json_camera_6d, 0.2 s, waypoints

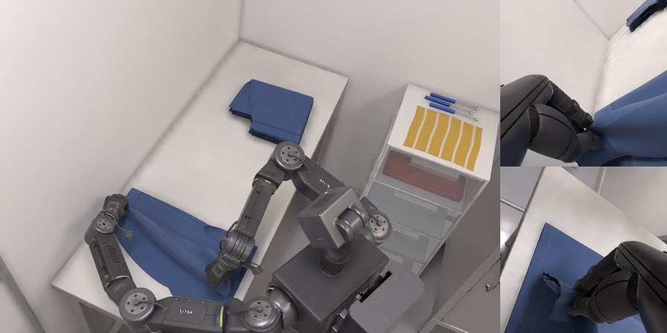R -78 327 1486, 9 27 96, -74 66 -11, 0, tips 12 32 105, 18 45 106, 3 45 106, -11 39 103, -24 40 92. L -408 133 1649, -2 20 98, -18 96 -20, 1, tips 13 -31 104, 18 -45 106, 3 -44 106, -11 -38 102, -23 -40 92. Base. Camera 2268, 9 -63 -77
{"right": {"position": [-0.078, 0.327, 1.486], "rotation": [0.661, 0.704, -0.260, -0.745, 0.658, -0.112], "gripper": 0.000, "thumb": [0.012, 0.032, 0.105], "index": [0.018, 0.045, 0.106], "middle": [0.003, 0.045, 0.106], "ring": [-0.011, 0.039, 0.103], "little": [-0.024, 0.040, 0.092]}, "left": {"position": [-0.408, 0.133, 1.649], "rotation": [0.984, 0.177, -0.017, -0.176, 0.965, -0.196], "gripper": 0.001, "thumb": [0.013, -0.031, 0.104], "index": [0.018, -0.045, 0.106], "middle": [0.003, -0.044, 0.106], "ring": [-0.011, -0.038, 0.102], "little": [-0.023, -0.040, 0.092]}, "base": [0.000, 0.000, 0.000]}

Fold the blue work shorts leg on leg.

{"right": {"position": [-0.062, 0.285, 1.475], "rotation": [0.660, 0.698, -0.279, -0.747, 0.650, -0.142], "gripper": 0.000, "thumb": [0.021, 0.079, 0.071], "index": [0.015, 0.017, 0.090], "middle": [0.004, 0.031, 0.097], "ring": [-0.009, 0.033, 0.099], "little": [-0.024, 0.040, 0.092]}, "left": {"position": [-0.400, 0.110, 1.643], "rotation": [0.983, 0.182, -0.004, -0.178, 0.960, -0.215], "gripper": 0.000, "thumb": [0.020, -0.073, 0.074], "index": [0.014, -0.016, 0.089], "middle": [0.004, -0.029, 0.097], "ring": [-0.011, -0.038, 0.102], "little": [-0.023, -0.040, 0.092]}, "base": [0.000, 0.000, 0.000]}
